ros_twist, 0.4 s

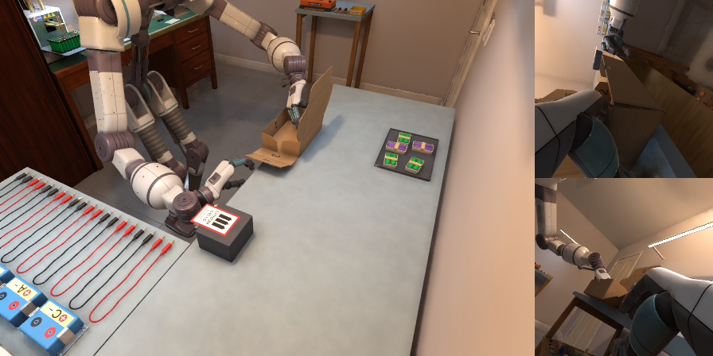R 621 -260 814, 30 81 -51, 17 48 86, 45, tips 21 25 153, 30 91 155, 6 90 154. L 722 96 864, 65 -5 -76, 2 100 -5, 80, tips 21 -7 153, 30 -108 155, 5 -108 154. Base. Camera 1125 -1014 1582, -36 66 -66, 88 47 -1

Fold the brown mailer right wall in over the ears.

right_twist: {linear: {x: 0.010, y: 0.017, z: 0.114}, angular: {x: -0.62, y: 0.14, z: 0.07}}
right_gripper: {position: 0.045}
right_thumb: {thumb_x: 0.000, thumb_y: 0.000, thumb_z: 0.000}
right_index: {index_x: 0.000, index_y: 0.000, index_z: 0.000}
right_middle: {middle_x: 0.000, middle_y: 0.002, middle_z: 0.003}
left_twist: {linear: {x: 0.000, y: 0.000, z: 0.000}, angular: {x: 0.00, y: 0.00, z: 0.00}}
left_gripper: {position: 0.081}
left_thumb: {thumb_x: 0.000, thumb_y: 0.000, thumb_z: 0.000}
left_index: {index_x: 0.000, index_y: 0.000, index_z: 0.000}
left_middle: {middle_x: 0.000, middle_y: 0.000, middle_z: 0.000}
cmd_vel: {linear: {x: 0.000, y: 0.000}, angular: {z: 0.000}}
